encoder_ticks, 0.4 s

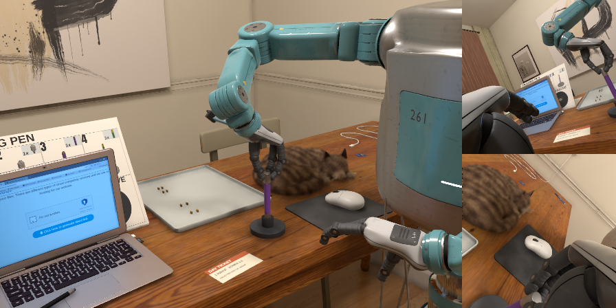R joints 101 58 -113 111 -70 96 45, 325 -315 152, 0 0 -100, -100 -9 0, 7, tips 15 35 124, 24 56 126, 6 58 125. L joints 26 52 -67 124 -4 -8 62, 342 27 114, 12 -66 -74, -61 54 -58, 96, tips 15 12 123, 21 -106 124, 4 -106 125. Torso joints 298. Base. Camera 823 566 535, -40 -86 -31, -90 43 -4
3193,2710,760,3312,1257,3140,2563,7,15,35,124,24,56,126,6,58,125,2345,2643,1288,3461,2001,1959,2750,96,15,12,123,21,-106,124,4,-106,125,298,0,0,2048

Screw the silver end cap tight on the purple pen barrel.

3198,2879,763,3303,1382,2933,2898,0,17,48,119,23,49,123,6,50,122,2346,2645,1288,3464,2002,1956,2750,96,15,12,123,21,-106,124,4,-106,125,296,0,0,2048
